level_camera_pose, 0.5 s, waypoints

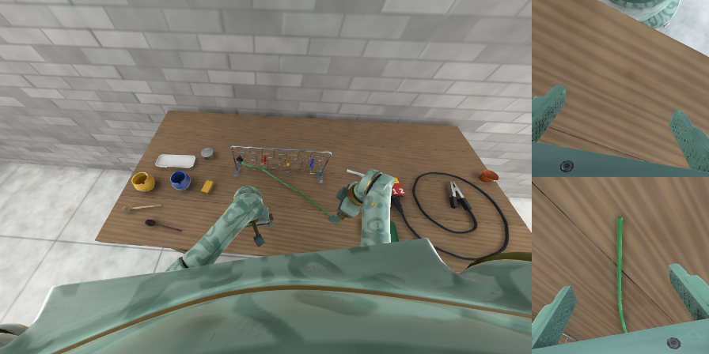R 268 626 252, -15 98 9, -52 0 -85, 98. L -46 646 188, 0 100 0, -99 0 -12, 110. Base. Camera 1517, 0 85 53, 100 0 0
R567657313485598509448500415098 L488661297500600500401500488110 B500500500

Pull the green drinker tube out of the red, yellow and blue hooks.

R573641312485599509448500415110
